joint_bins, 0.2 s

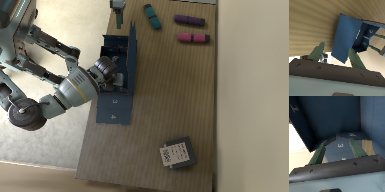R joints 113 38 -93 93 85 -84 -42, 540 -197 80, -2 0 -100, 99 14 -2, 70. L joints 89 50 -64 110 89 -67 61, 494 137 116, 7 -57 -82, 12 -81 57, 70. Torso joints 369. Base. Camera 757 -500 986, -7 31 -95, 98 21 0

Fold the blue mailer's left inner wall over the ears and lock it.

128 128 128 128 128 128 128 164 107 136 130 122 146 162 96 155 128 128 128 128
